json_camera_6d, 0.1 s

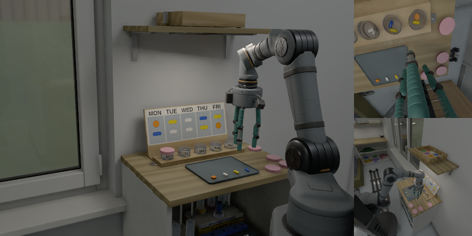R 231 89 1216, -3 97 25, 49 -20 85, 60. Base. Camera 1253, 2 -97 -25
{"arm": {"position": [0.231, 0.089, 1.216], "rotation": [-0.871, -0.143, 0.471, 0.491, -0.205, 0.847], "gripper": 0.060}, "base": [0.000, 0.000, 0.000]}

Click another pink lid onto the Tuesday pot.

{"arm": {"position": [0.270, 0.099, 1.206], "rotation": [-0.879, -0.140, 0.455, 0.475, -0.208, 0.855], "gripper": 0.060}, "base": [0.000, 0.000, 0.000]}
